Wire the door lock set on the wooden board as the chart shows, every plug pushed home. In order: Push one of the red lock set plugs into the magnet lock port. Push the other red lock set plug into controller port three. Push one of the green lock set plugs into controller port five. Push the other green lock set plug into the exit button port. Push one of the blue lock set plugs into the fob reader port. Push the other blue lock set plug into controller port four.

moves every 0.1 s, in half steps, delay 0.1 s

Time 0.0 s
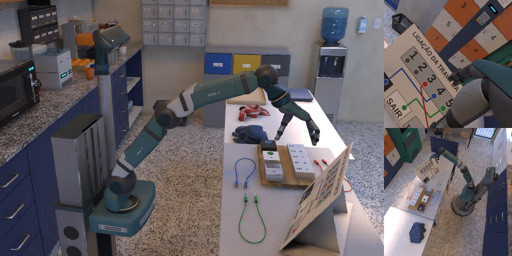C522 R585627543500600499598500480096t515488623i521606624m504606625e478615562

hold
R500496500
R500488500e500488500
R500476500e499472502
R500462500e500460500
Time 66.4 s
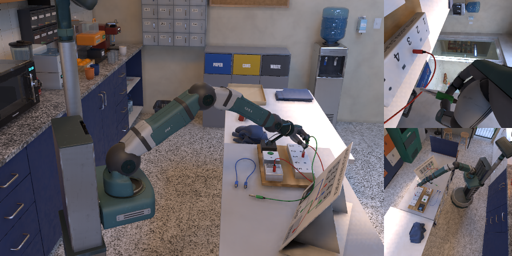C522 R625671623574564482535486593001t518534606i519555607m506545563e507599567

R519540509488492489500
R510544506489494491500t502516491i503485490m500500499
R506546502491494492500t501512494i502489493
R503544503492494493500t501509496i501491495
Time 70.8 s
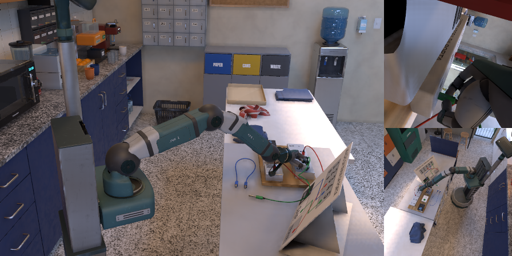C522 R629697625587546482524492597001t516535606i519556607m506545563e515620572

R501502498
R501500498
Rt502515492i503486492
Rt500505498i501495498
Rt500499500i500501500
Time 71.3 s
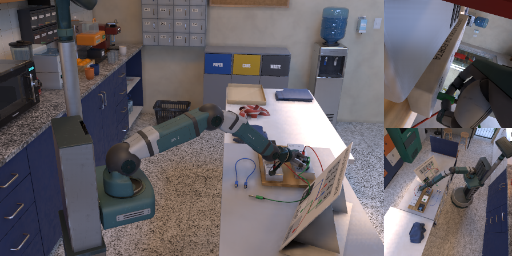C522 R629696625587547482524493597001t517535606i519555607m506545563e515620572

Rt500496501i500503500
Rt500495501i499504499
Rt499490498i498514499m500499505
Rt500490500m500498507
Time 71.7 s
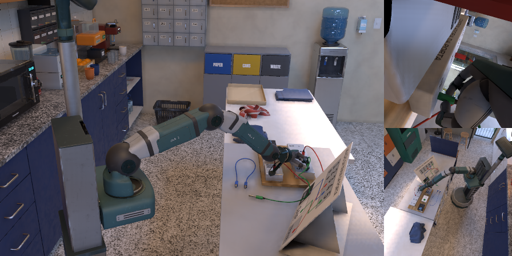C522 R629697625587547482524493597007t516531607i518559608m506545563e515620572

Rt501495500i499508500m500498507
Rm500500506
Rm500500504
Rt500501500m500500503
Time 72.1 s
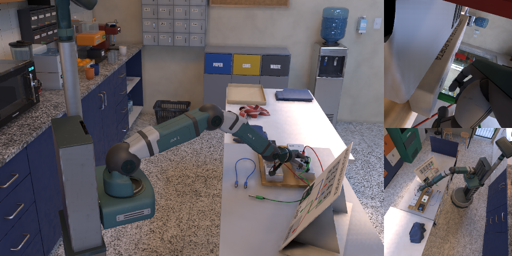C522 R629697625587547482524493597019t517523607i517571607m506543571e515620572

hold
R500500500m500500502
hold
hold
R486486504t500502499i500499500
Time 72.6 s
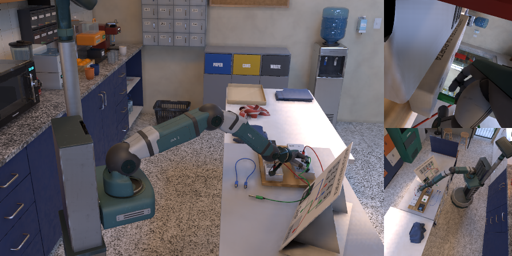C522 R629696625587547482524493597019t517524607i517570607m507543574e515620572

R472470505500498500500t501506498i501495499m500500498
R465452507500498500500t501511497i502490497m500500497
R466442505500498500500t501512496i502489496m500500497
R463426502502498504500t499496501i499503501m500500501
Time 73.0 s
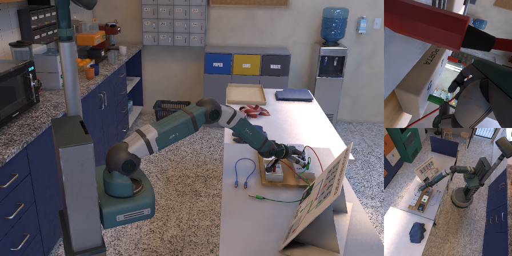C522 R624691626587547483522493597011t518529605i518565606m507543573e512613572

R457416494502500510500
R447424472502504515500t499491503
R439444449504508522500
R432468435504512525500i500501501
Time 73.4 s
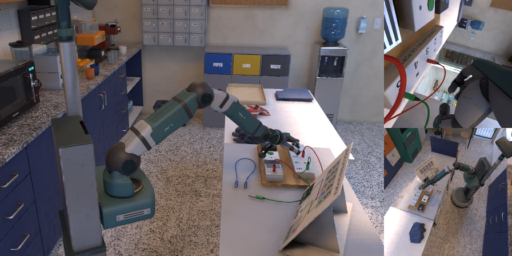C522 R615675624584551484523493597014t517526606i517568607m507543574e504596569

R427486428503512524500
R424496426503512521500
R426500424504512520500
R426502424503514518500
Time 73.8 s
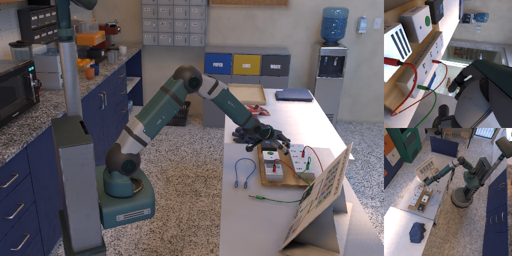C522 R599672611574564480531494595016t517525606i517569608m507543574e493581561

R426504424501514520500
R429514427501514520500
R435524432503514518500
R450536448502512515500
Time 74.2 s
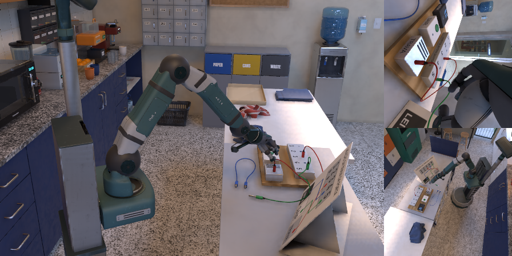C522 R583673596563574475540496591016t517525606i517569608m507543574e483572554

R463544460502510513500
R477552472501508508500
R485556481500504506500
R491560489500504506500
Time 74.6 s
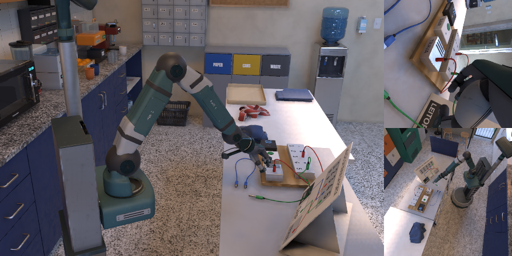C522 R574682587555579473547498588016t517525606i517569608m507543574e482571552

R495562493
R498562496500502503500
R497560497500502503500
R497556497500502503500
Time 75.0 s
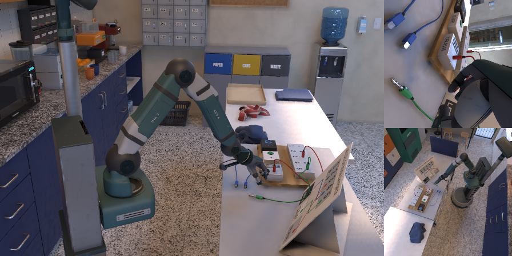C522 R572695585552581472549500587016t517525606i517569608m507543574e490576554

R497550497500502503500
R498530499
hold
hold
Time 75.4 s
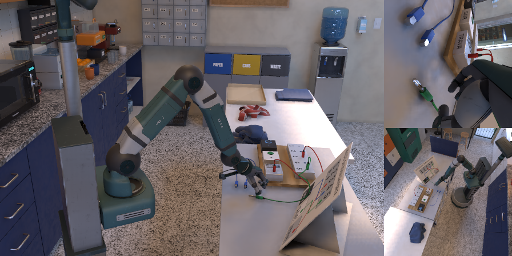C522 R572705585550582471550500587016t517525606i517569608m507543574e496582557

R500500500
R500504500
R498516499
R497528500
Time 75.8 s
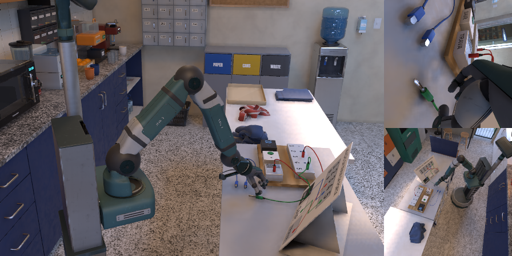C522 R572705585550582471550500587016t517525606i517569608m506543574e496582557

R497532500
R497528500
R497524500
R500520500
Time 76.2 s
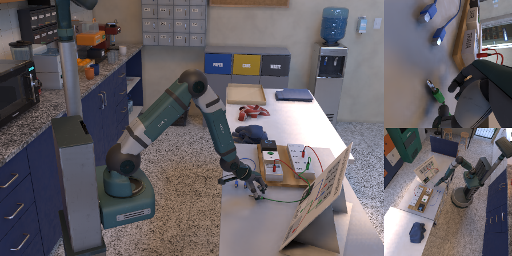C522 R571711585550582471550500587016t517525606i517569608m507543574e499586558

R502512501
R500504500
hold
Rt501505500i501495500
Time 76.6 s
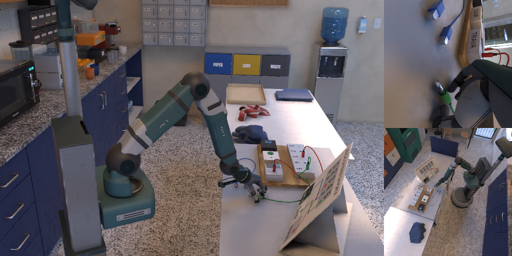C522 R571713585550582472550500587016t517525606i517569608m507543574e501588559

hold
Ri501495500
Rt500502500i500495500
R500502500i500495500
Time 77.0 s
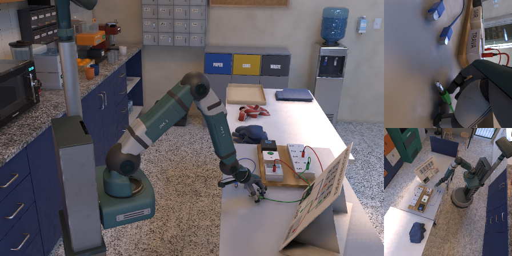C522 R571713585550582472550500587010t518529607i518564608m507543574e501588559

Rt500502500i500495500
Rt500503500i500495500
Rt500504500i500495500
Rt500501500i500499500
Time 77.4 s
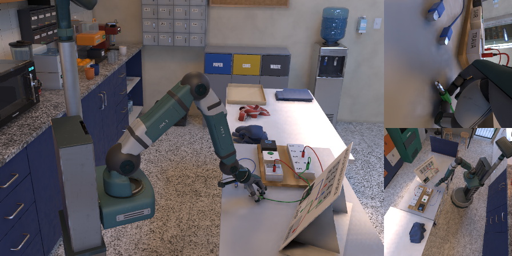C522 R571713585550582472550500587005t517531607i518559608m507543574e501588559

Rt500500499i500499499m500500499
Rm500500498
R501502498503506505500t500501499i500498499
R501502498508512512500m500500498
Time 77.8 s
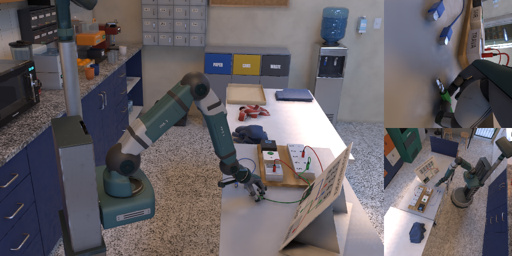C522 R571713585550582472550500587004t517532606i518558607m507543573e501588559

R501502498513518519500
R501504498516524522500
R501504498516526522500m500500499
R498504499517528520500
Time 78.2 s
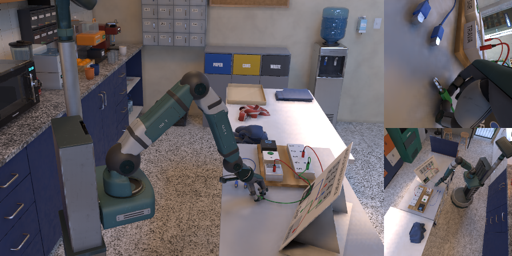C522 R571714585536589473560500580003t517533606i518558607m507543571e501587558

R501504498518528519500
R501506498518530519500
R501506498518530516500
R500506497519530514500
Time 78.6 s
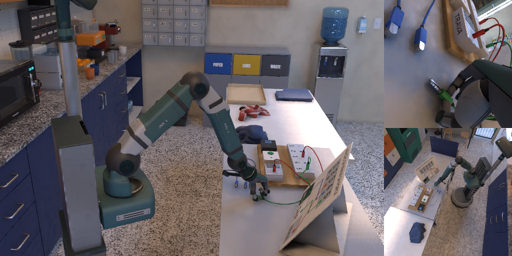C522 R570714585518596480575500566003t517533606i519557607m507543570e501587557

R500506497519530514500
R501506496519532511500
R501506496521532510500
R501504496521532510500
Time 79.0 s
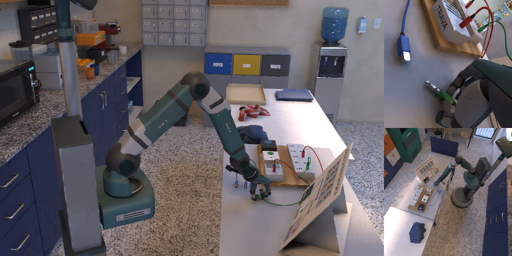C522 R570715585506599491588499548003t517533606i519557607m507543570e501587557

R500504497521530510500
R500504497520530507500
R500504497522532506500
R500504497523532504500
